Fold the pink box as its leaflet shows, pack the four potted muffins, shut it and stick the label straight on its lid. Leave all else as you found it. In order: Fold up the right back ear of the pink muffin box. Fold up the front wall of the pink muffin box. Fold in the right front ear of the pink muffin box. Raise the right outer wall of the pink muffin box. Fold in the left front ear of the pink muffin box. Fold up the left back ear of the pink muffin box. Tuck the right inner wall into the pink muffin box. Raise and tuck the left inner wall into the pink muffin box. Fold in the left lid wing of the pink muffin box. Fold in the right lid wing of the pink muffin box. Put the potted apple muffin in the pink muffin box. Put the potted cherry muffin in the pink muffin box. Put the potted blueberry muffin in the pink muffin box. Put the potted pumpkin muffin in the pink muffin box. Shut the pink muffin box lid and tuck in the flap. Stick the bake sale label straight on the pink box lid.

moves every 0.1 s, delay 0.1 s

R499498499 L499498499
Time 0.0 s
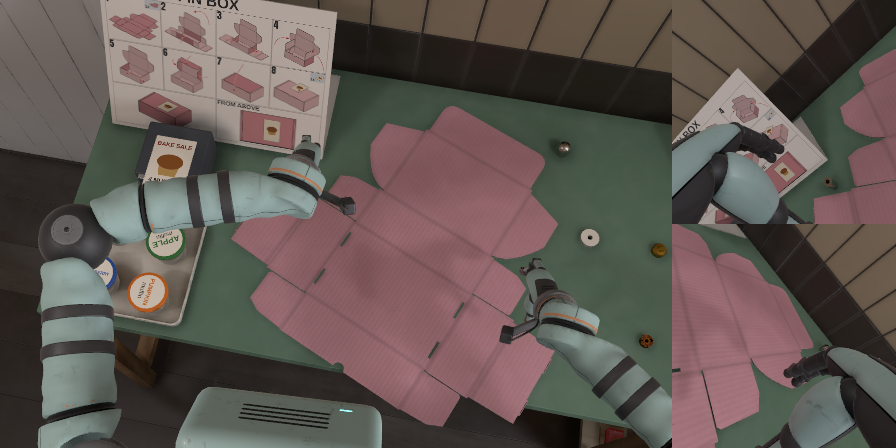C568 R577811341500600500506500600081t513490603i518589604m503590605e617754256 L487778381500600500494500400081t513510603i518411604m503410605e413731337

R499495499 L499495499
R499487499e500488501 L499487498e501492497
R499478499501500500500e499479500 L498478498501500500500e502483494
R499473498e499476499 L498473497e502478493
R499474497e499477501 L499474497e503481494
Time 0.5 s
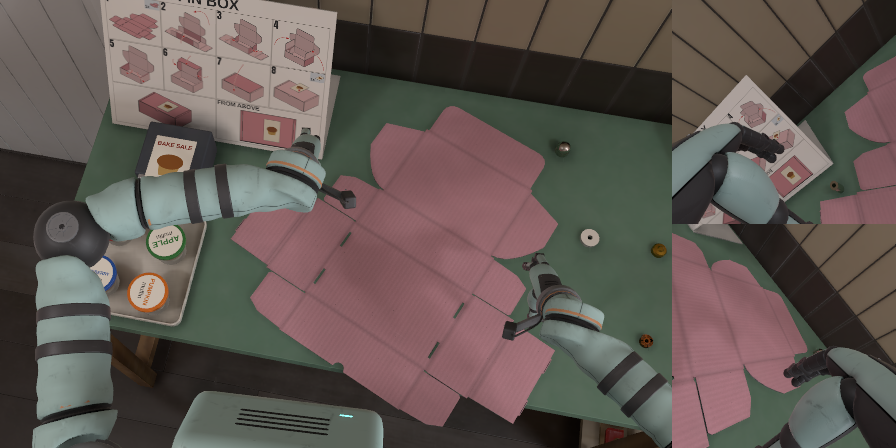C568 R577804341500600501506499600081t513490603i518589604m503590605e617748256 L487771381500600501494501400081t513510603i518411604m503410605e413726336

R499477499e499480501 L499477499e503484495
R500481500e498484501 L499482501e503486495
R500486500e498488501 L499488501e503489495
R499493500499500500500e498494502 Le502496497
Re499499502 L499499499
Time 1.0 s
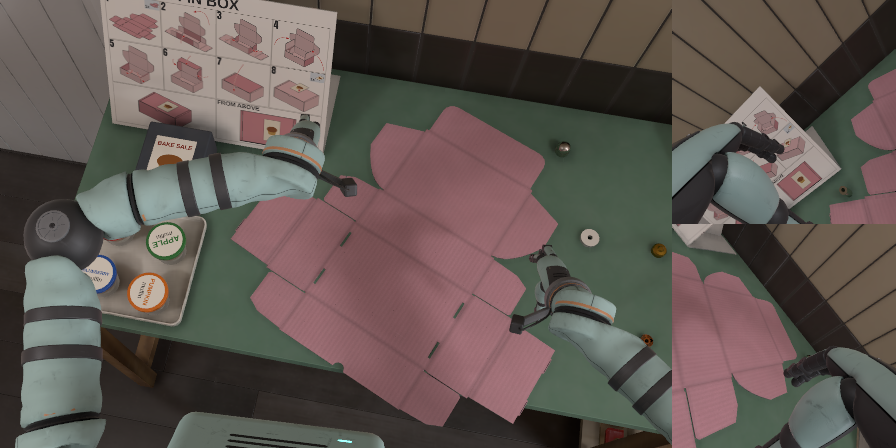C568 R577794341500600500506500600081t513490603i518589604m503590605e616737256 L487761381500600500494500400081t513510603i518411604m503410605e414717332

hold
hold
R499498499
hold
B500502494
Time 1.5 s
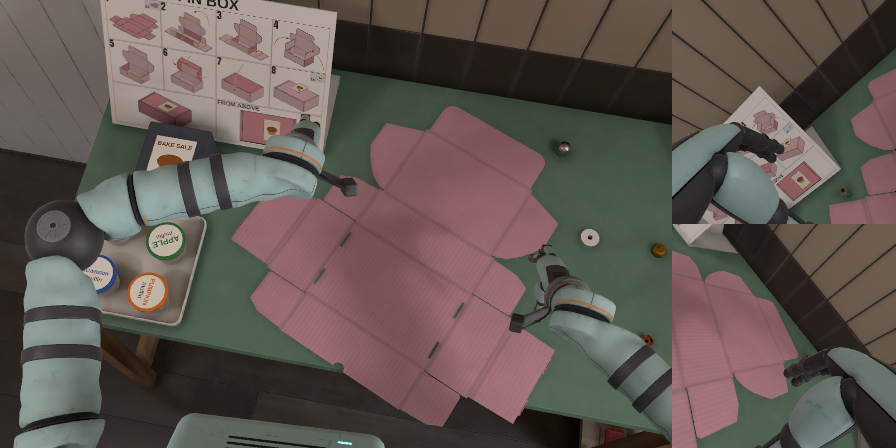C568 R577795341499600499506501600081t513490603i518589604m503590605e616737256 L487762381500600500494500400081t513510603i518411604m503410605e414717332

B501505481
B503508467
B504512455
L498499500499500500500 B504515445
B505517436
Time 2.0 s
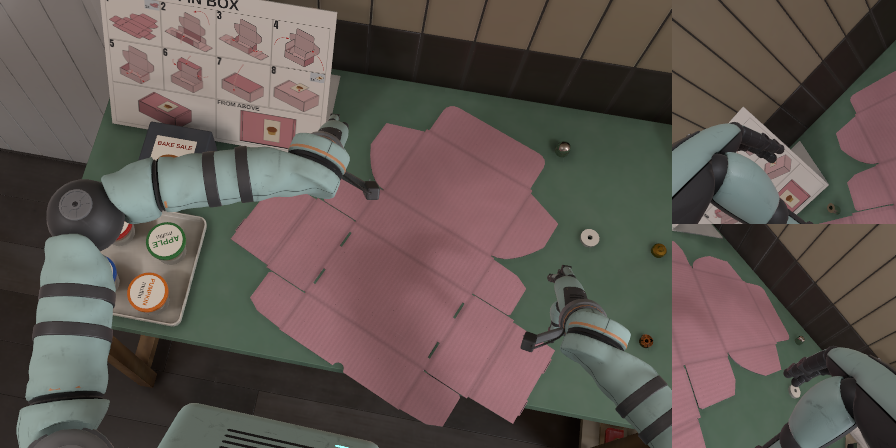C568 R584795331499600500517501598081t513490603i518589604m503590605e614737245 L499762381500600500483500402081t513510603i518411604m503410605e419717340

B506518431
B506518429
B506518429
B506518432
B505516438
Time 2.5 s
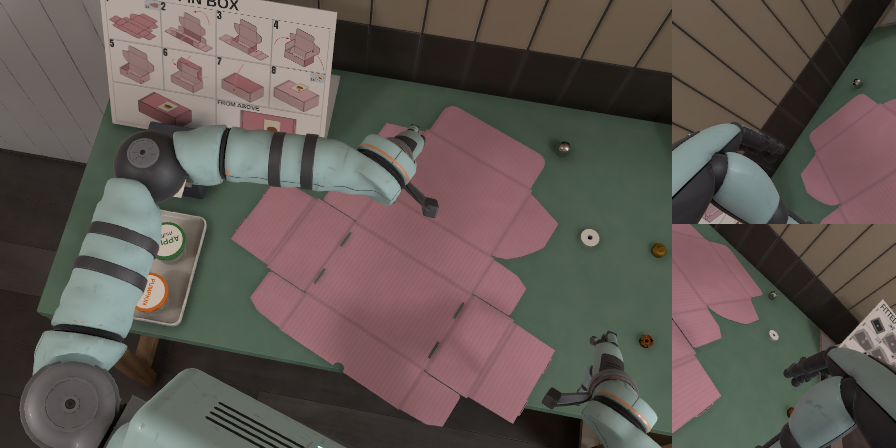C568 R595794305499600500543500590081t513490603i518589604m503590605e601737215 L526762376499600500457500410081t513510603i518411604m503410605e438717357

B504514447
B503511459
B502507472
B501503486
hold
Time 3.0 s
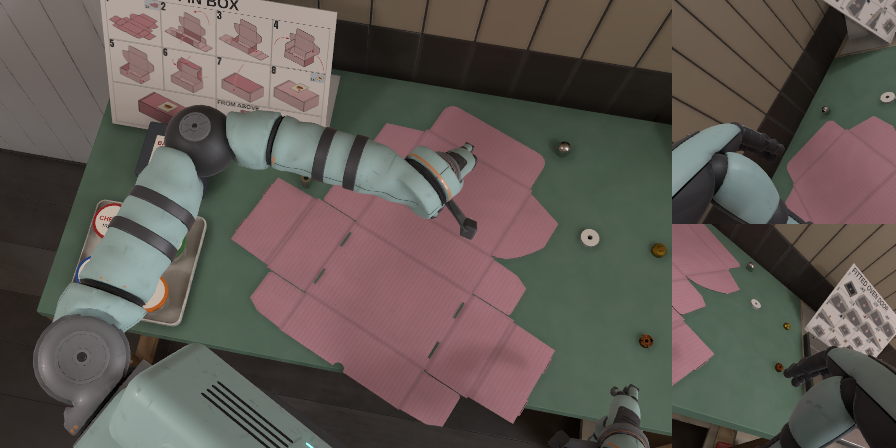C568 R597794288499600500557500582081t513490603i518589604m503590605e587737196 L541762370500600500443500418081t513510603i518411604m503410605e453717365

hold
hold
hold
hold
Rm500499500
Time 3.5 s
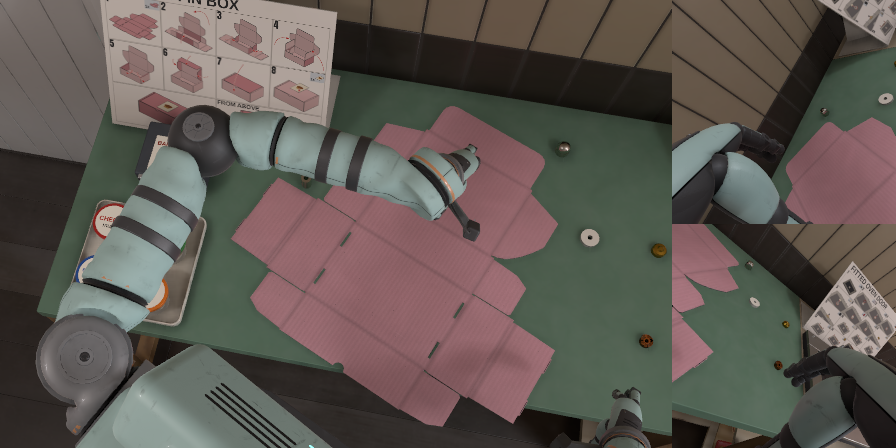C568 R598794288499600500557500582081t513490603i518589604m503590605e587737195 L541762369500600500443500418081t513510603i518411604m503410605e454717366

Ri498500500m500484499
Ri496500500m500463488
Ri496500500m501452468
Ri497500500m502463463
Rm502482471
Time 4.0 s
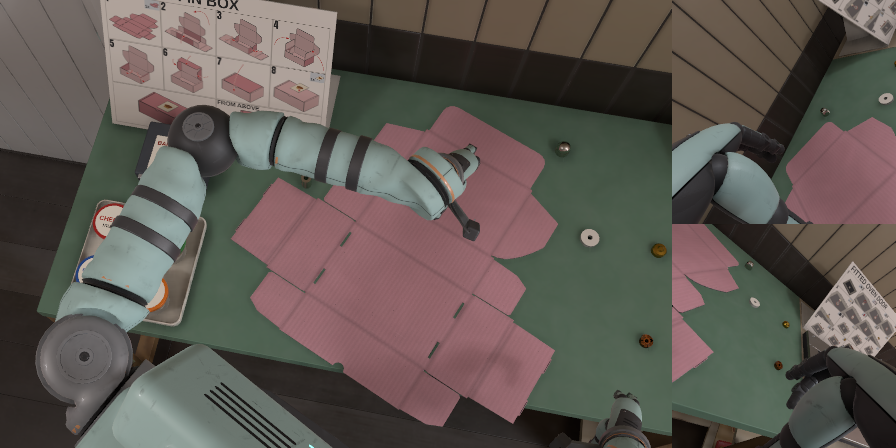C568 R598794288499600500557500582063t513490603i514589604m504542579e587737195 L541762369499600500443500418081t513510603i518411604m503410605e454717366

Rm501495487
Rm500498494
Rm500500496 Lm500501500
R497501505500498500500t500506501i499495501 L497502499500502500500t500499500i500501500
R495505513501494500500t500509500i499490498 L495508499500506500500t500488503i500508502m500504501
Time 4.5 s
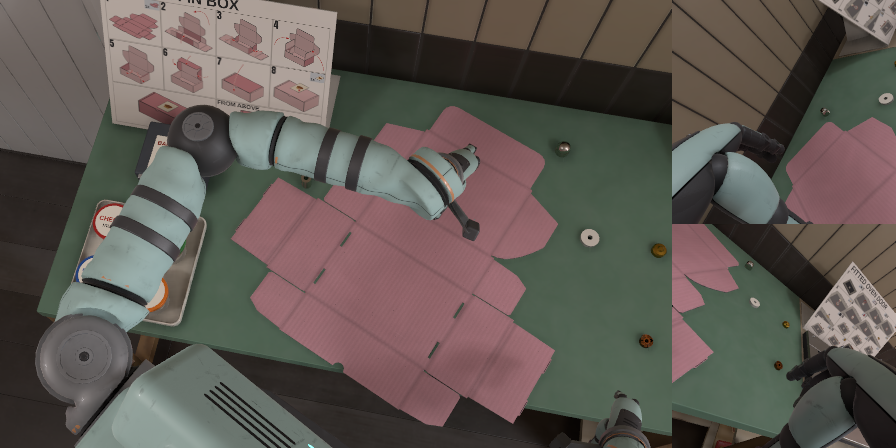C568 R597795289499600500556501583060t513490604i513588604m505537563e587738196 L541762369499600500442500419081t513510603i518411604m503411605e453718366

R492509524502490499500t500511495i500488494 L492516499500511500500t500498501i500502501m500503500
R490513533503487499500t500513488i500487487 L489523498500515499500t500499501i500501501
R488515538504484499500t500512487i500489488 L487527498500517499500
R488516539504483499500t500511491i500490493 L486528498500517499500
R488516539504484499500t499503499i500498500m500500499 L487527497500517500500
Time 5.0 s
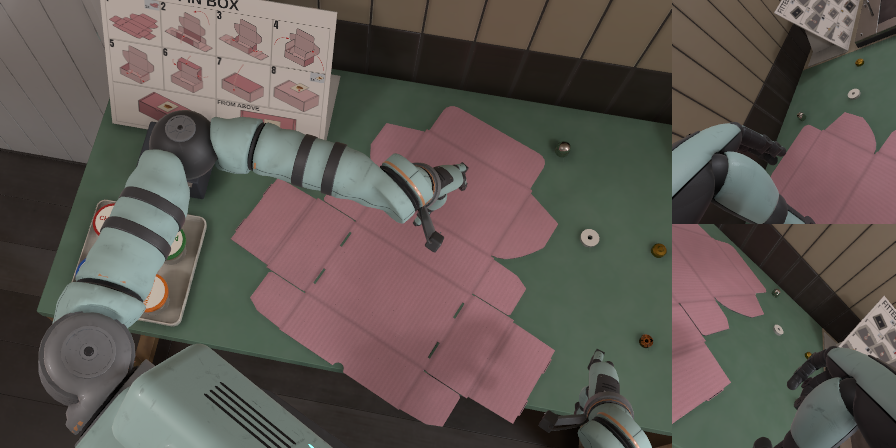C568 R593802305500600504536496593033t513508593i513569593m505537563e588749206 L536774369500600500424500435080t513507604i518415606m503414605e446726369

R488516538504484499500t500511498i501490497m500500497 L488527496500517500500
R488516538504484499500t500502498i500497499m500499500 L487527497500517499500
R488516539504484499500m500500501 L487528497500518499500
R489516539504484499500t501500499i500501500 L487528498500517500500
R489516539504484499500t501500500i500501500 L487528498499517500500
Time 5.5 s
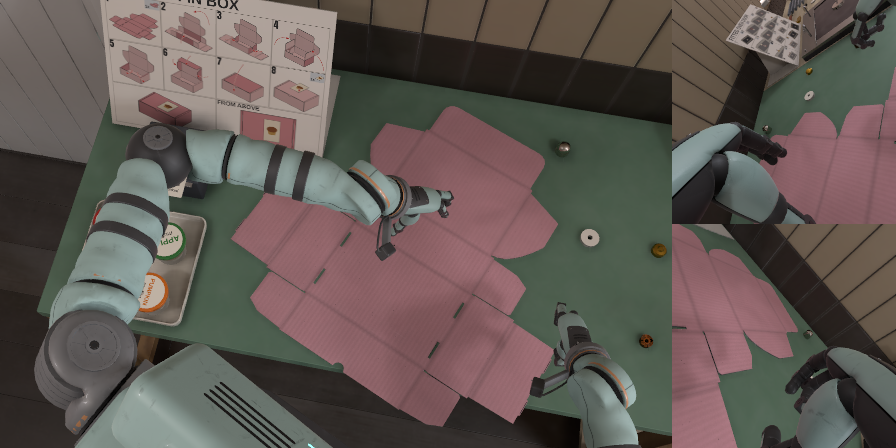C568 R587813329498599511502489599023t513514590i514563591m505537562e586761229 L529792367501600501406501467079t513507604i518416606m503414605e434738370

R489516538504484499500 L488527497499517500500
R489516538504484499500 L488527497500518500500
R490514533503486500500 L487527497500518499500
R492510525503489500500 L488527497500517499500
R495505514502494499500 L488527497500517500500
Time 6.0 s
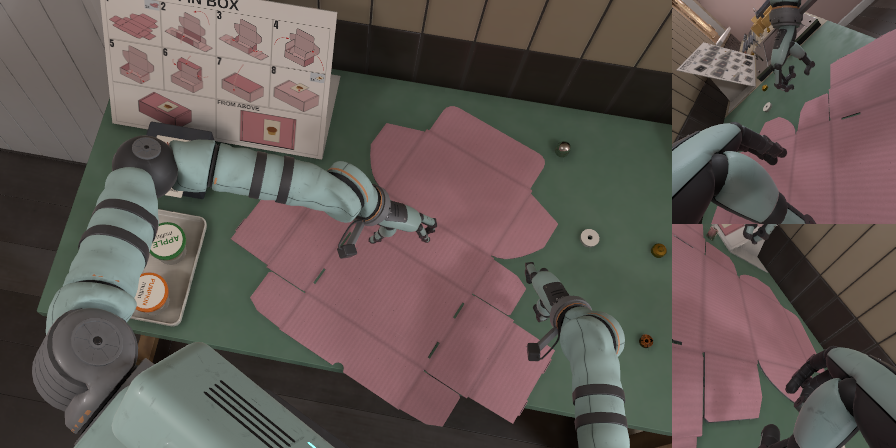C568 R581822348495599516475483595023t514515591i514563591m505537563e579766250 L523808366502600500400502499079t513507604i518416606m503414605e428746369

R498501504501498499500 L488527497500518500500
L490523497501515499500
L492518497501511500500
L494510498500507500500
hold
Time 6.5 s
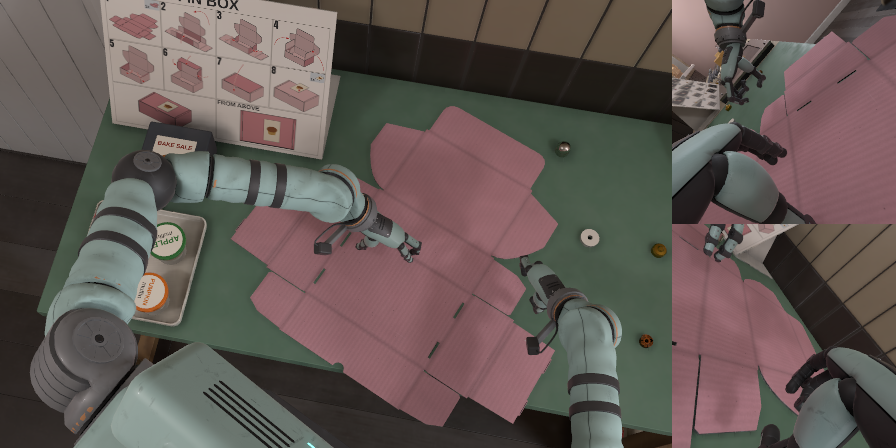C568 R581823350495598517473483595023t514515591i514563591m505537563e578766251 L519819365502600499403502523079t513507604i518416606m503414605e427751367

L499499499500501500500
hold
hold
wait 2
R499497499 L499497499
R498496498
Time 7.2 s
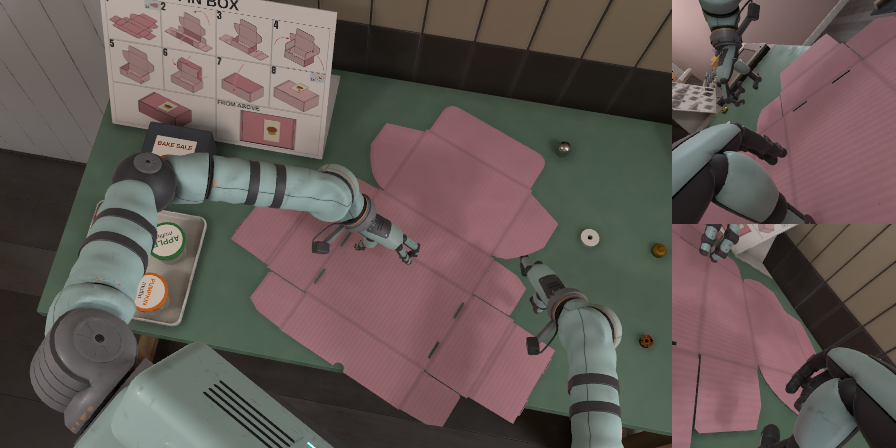C568 R581823350495598517473483595023t514515591i514563591m505537563e578766251 L518820365502600499403502524079t513507604i518416606m503414605e427752366

hold
R499498499 L499498499
hold
L499500499
R499499500 L499508499
R499500500 L499518499
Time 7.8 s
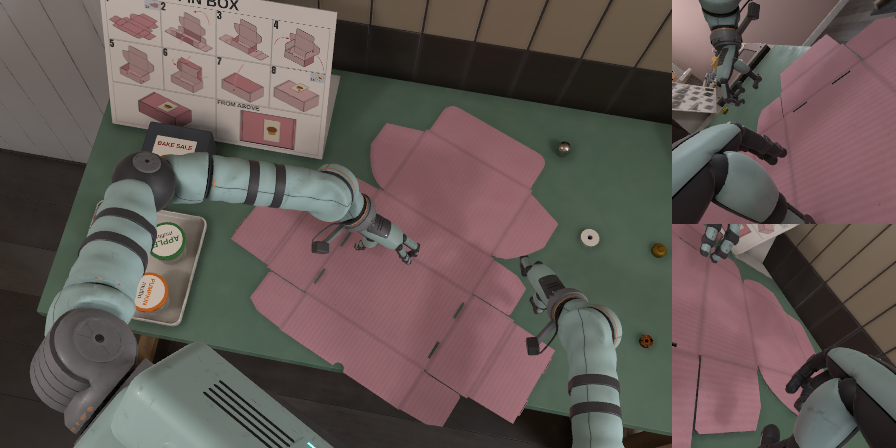C568 R581822349495598517473483595023t514515591i514563591m505537563e578766251 L518820365502600499403502524079t513507604i518416606m503414605e427752366

L499523499
L499522500
L499514499
hold
hold
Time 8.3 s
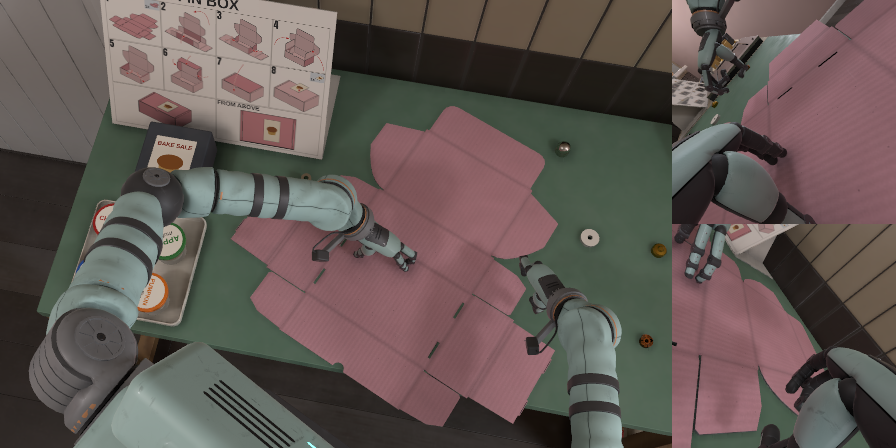C568 R581823350495598517473483595023t514515591i514563591m505537563e578766251 L518831365502600499403502525079t513507604i518416606m503414605e429759363

hold
L499500499
L499502499
L499503499
Li500498499m500501500
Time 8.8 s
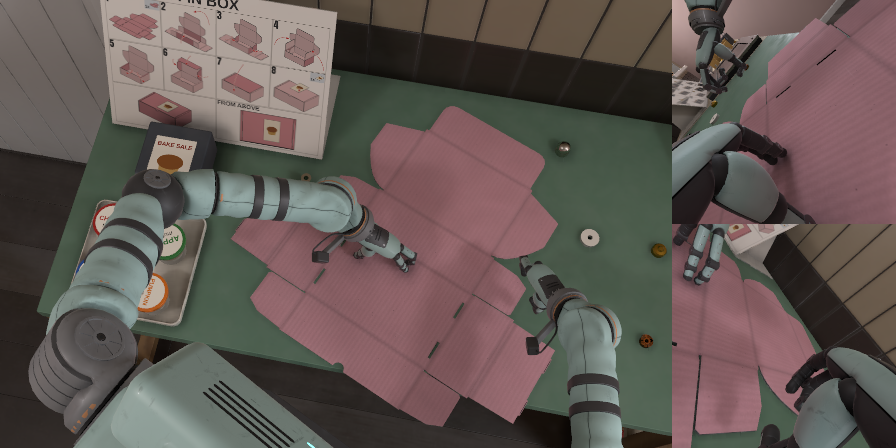C568 R581823350495598517473483595023t514515591i514563591m505537563e578766251 L518831365502600499403502524079t513507604i518416606m504414605e429759363

Lt500491503i500503501m500504501
Lt500482503i500509502m500507501
Lt501477503i500511502m500508501
R499505500 L499503499t501483502i500508501m500506500
R500520500 L500505499t500490501i500502500m500502500
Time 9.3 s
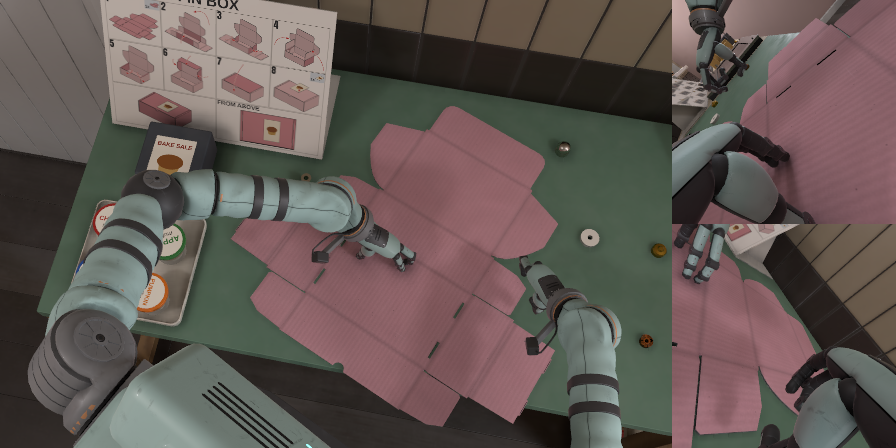C568 R581824350495598517473483595023t514515591i514563591m505537563e577767252 L518831365502600500403502524065t512500606i518424608m503420606e429759363

R500528500 L500508499t500496501i500497499m500498500
R500524501 L499509499t500499500i500495499m500497500
R499515502 L499510499t500501500i500494499m500497500
R498506502 Lt500502500i500493499m500497500
R496501503 L499511499t500503500i500493499
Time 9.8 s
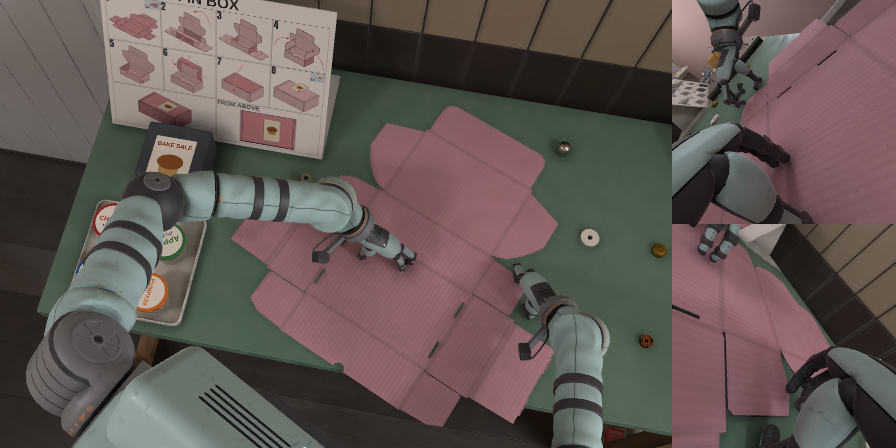C568 R580834350495598517473482595023t514515590i514563591m505537563e572771255 L519831364502600499403502524069t512501606i518422607m503418605e429759363

R492500506 Li500496499m500497500
R491499506t500500501 Lt501502499i500497499
R494498504 L496511500
R497495503
R497488503t501501500
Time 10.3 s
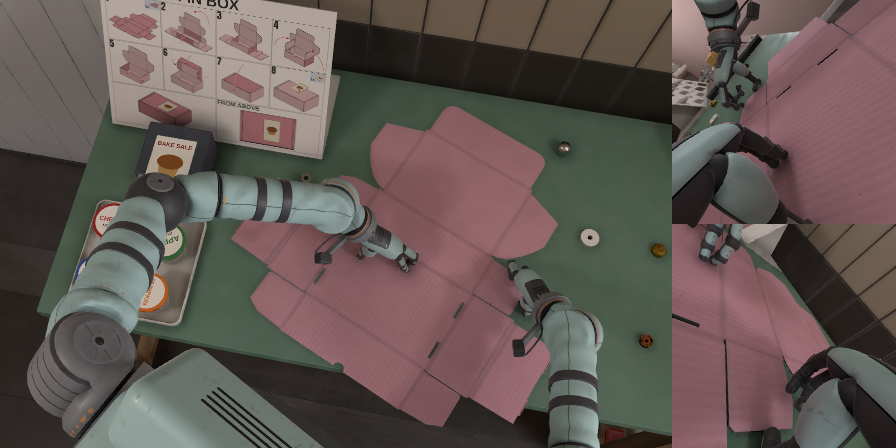C568 R578834351495598517473483595024t512514591i514563591m505537563e571771257 L519831364501600500403501524073t512504605i518419607m504420605e430759363

R496482503
R494480504t502502498 Lt500501500
R492481506t503503498
R490481507 Li500496499
R494485504 Lm500495501
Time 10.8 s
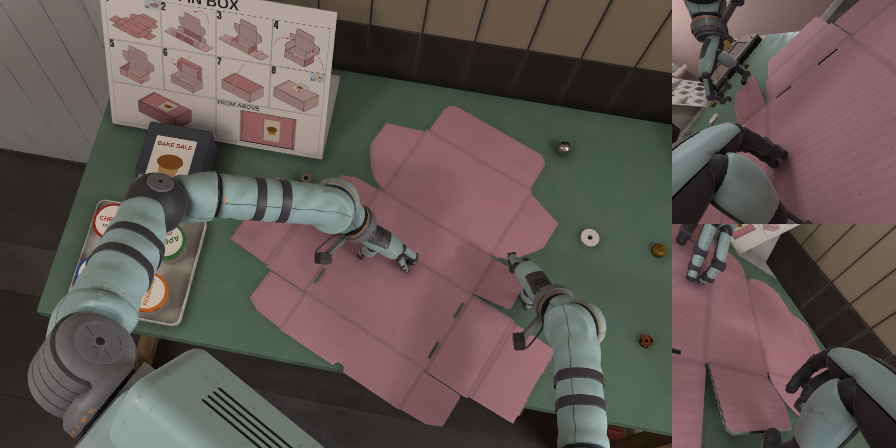C568 R576824353496598517473483595024t512514590i514563591m505537563e575768255 L519831364502600500403502524073t512505605i517418607m504419604e430759363

R504494498 L496512500
R513506492
R516521489t500500501
R512527492t499499501
R505521498
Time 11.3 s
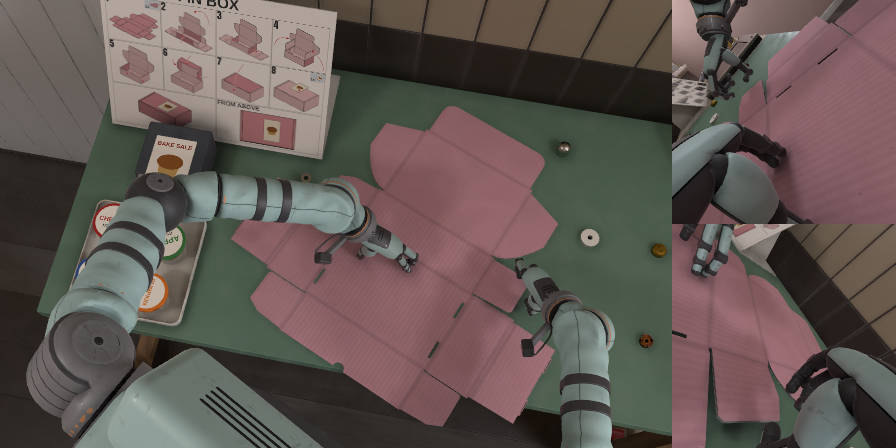C568 R581829349495598517473482595022t514516590i514563591m505537563e575769253 L519831364501600500403501524075t512504605i518415606m504419605e430759363

R498512503
R494504505
R490500507
R483498512
R481492513
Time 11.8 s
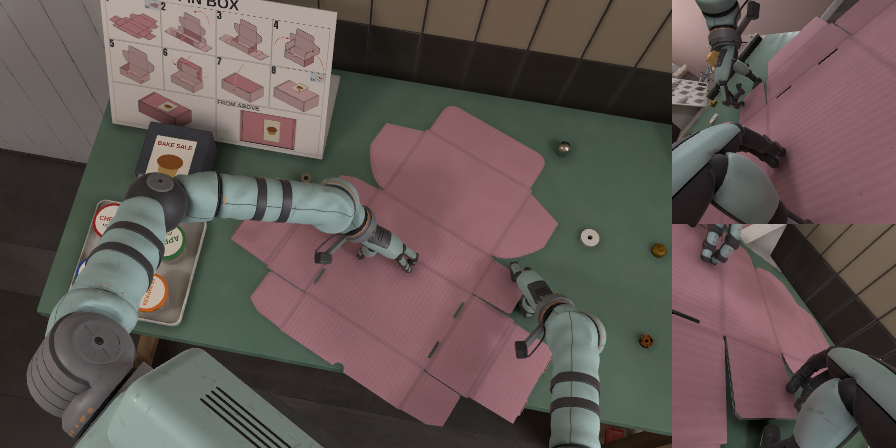C568 R577834352495598517473482595023t513515591i514563591m505537563e571772257 L519831364502600500403502524075t513505605i518415606m504419605e430759363

R485482510i500501501
R489476508
R487476509
R485480511
R482484513
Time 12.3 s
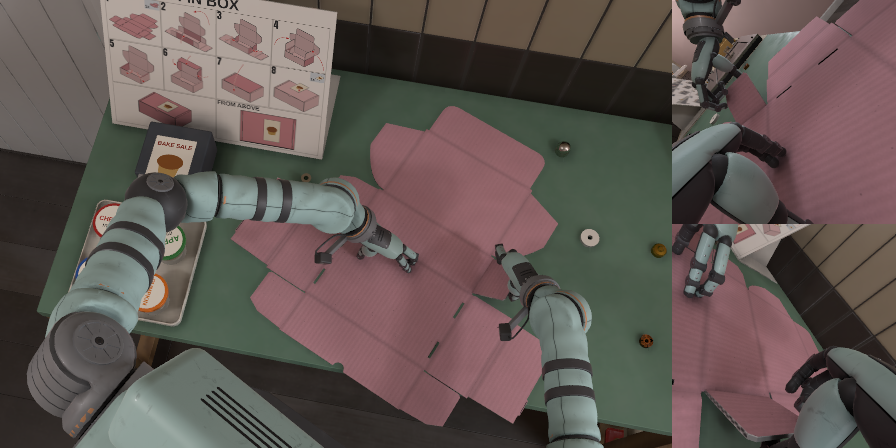C568 R570823357495598517473482595023t513515591i514564592m505537563e574768258 L519831364502600500403502524075t513505605i518415606m504420605e430759363

R479488515t501501499
R478493516
R478497516
R478503515t501501499
R478509515m500499499
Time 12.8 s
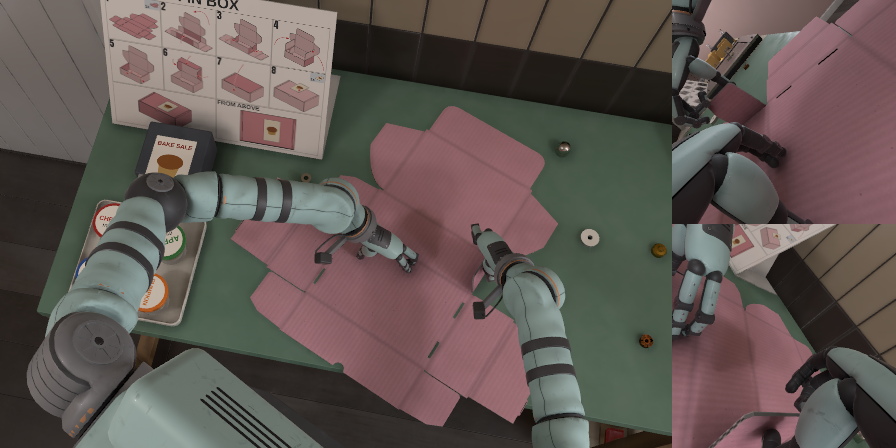C568 R559820364496598517473483595026t511513591i514564592m505538563e571767264 L519831364502600500403502524075t512505605i518415606m504419605e430759363

R480514514
R484517512500500500500t502501499
R487521509
R490518506
R495509503
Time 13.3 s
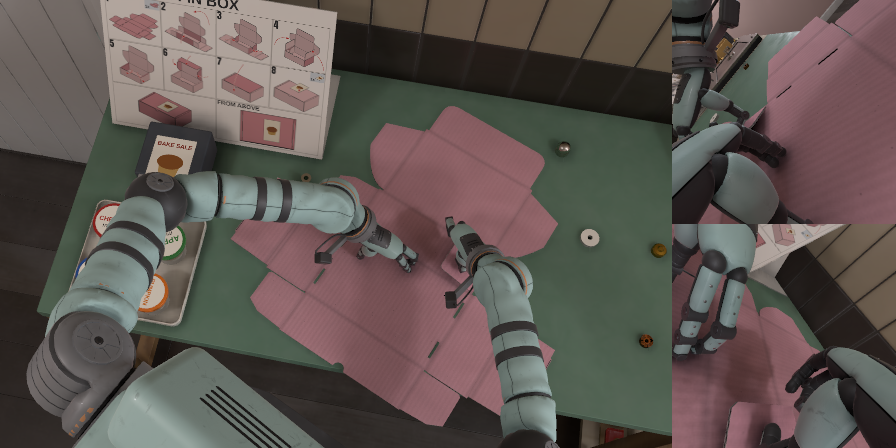C568 R550829370495598517473483595022t514515589i514564592m505537563e562770271 L519831365502600500403502524075t513505605i518415606m504419605e430759363

hold
Rt500500501
hold
hold
R500500501
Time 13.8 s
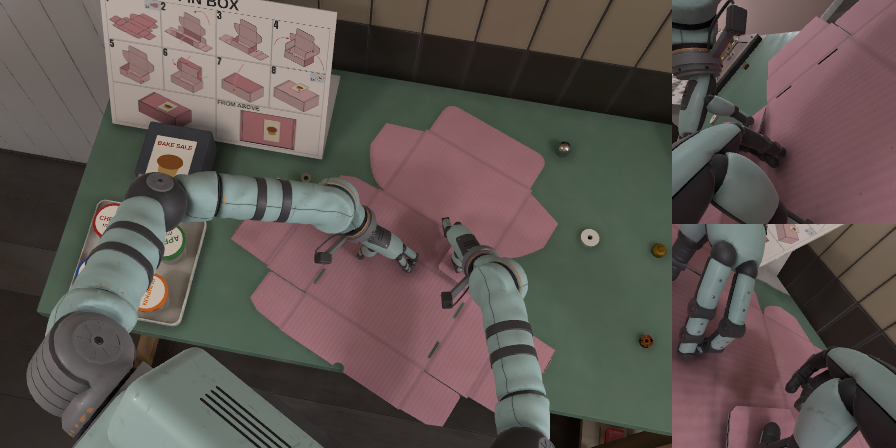C568 R550831370495598517473483595022t515516590i514564592m505537563e560770272 L519831365501600500403501524075t513505605i518415606m504419605e430759363

R501501502t499500501
R501501503
hold
Rt499499500
hold
hold
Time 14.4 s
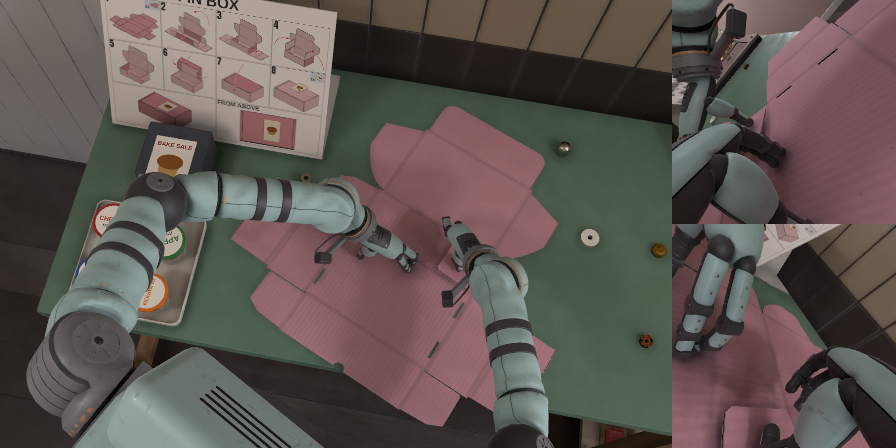C568 R550831371495598517473483595023t514515591i514564592m505537563e559770273 L519831365501600500403501524075t513505605i518415606m504419605e430759363

R503493499
R507483495e516493492
R512478492
R516480490
R518485488
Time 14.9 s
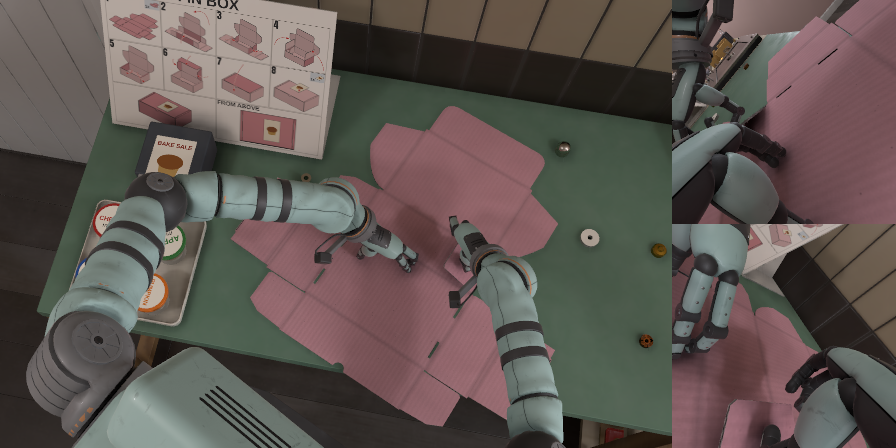C568 R554824368496598517473482595023t513515591i514564592m505537563e567767268 L519831365501600500403501524075t513505605i518415606m504419605e430759362

R521489486
R518492488
R512493492
R505484492
R498471489500501500500
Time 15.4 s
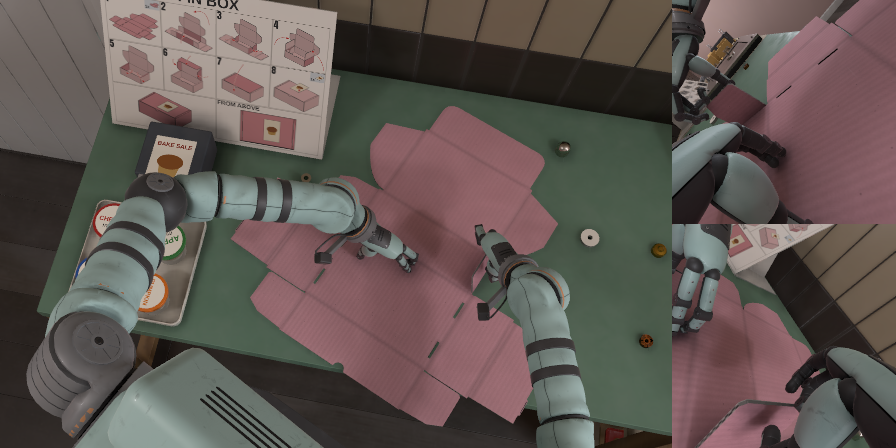C568 R563818362495598517473482595023t513515591i514564592m505537563e574765261 L519831365502600500403502524075t513505605i518415606m504419605e430759362

R492473478500503500500
R487487464499504500500
R485497456499505501500
R484500455500505501500
R482501456500505500500
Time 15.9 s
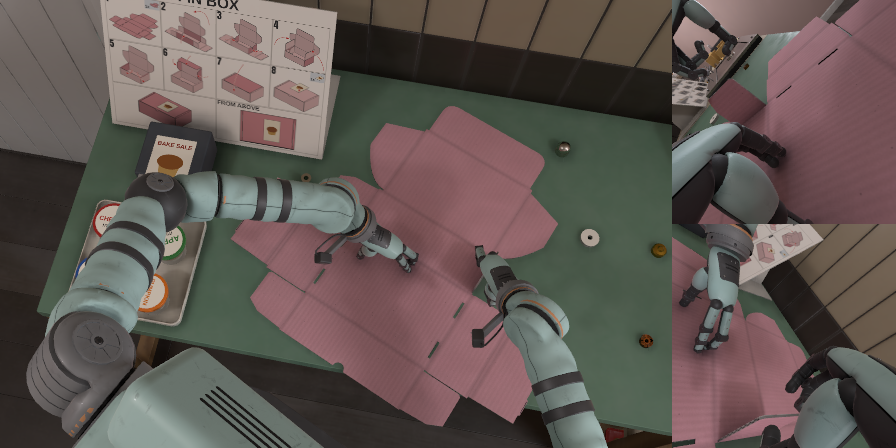C568 R558810344497598517480482596023t513515591i514564592m505537563e581766242 L519831364502600500403502524075t513505605i518415606m504419605e430759362

R480502456499505500500
R476504458499506501500
R472506462499506501500
R467508466499506500500
R464510471500506500500
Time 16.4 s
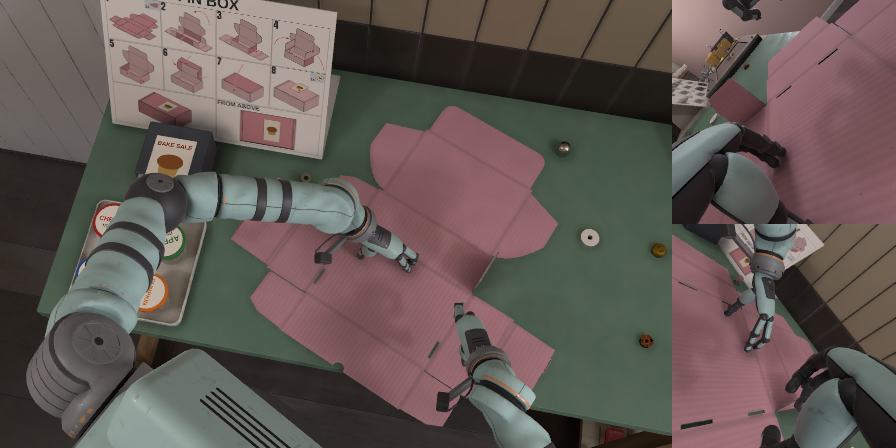C568 R545812321498598518491482598023t513515591i514564592m505537563e576775222 L519831364502600500403502524075t512505605i518415606m504419605e430759362

R461511476500507500500
R458512480499507500500
R457515483499506500500
R458517485500506500500
R465524491500505500500
